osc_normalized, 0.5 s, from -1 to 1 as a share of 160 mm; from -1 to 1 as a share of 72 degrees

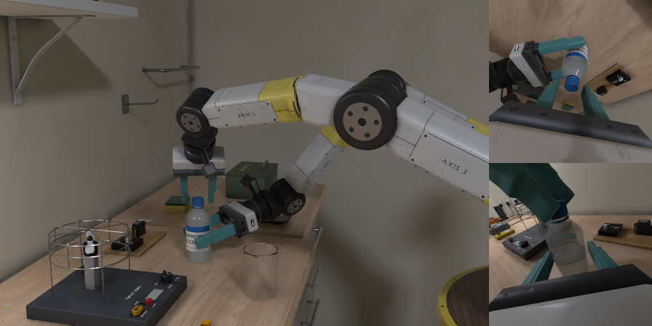R 829 -137 58, 73 63 -25, 66 -76 0, 71. L 822 -146 154, 21 -53 -82, 93 36 0, 48. Camera 417 1010 491, 24 -95 -21, -97 -25 0

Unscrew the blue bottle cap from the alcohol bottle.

[0.002, -0.003, 0.001, -0.004, 0.000, -0.001, -0.11, 0.000, 0.000, 0.000, 0.000, 0.000, 0.000, 0.12]
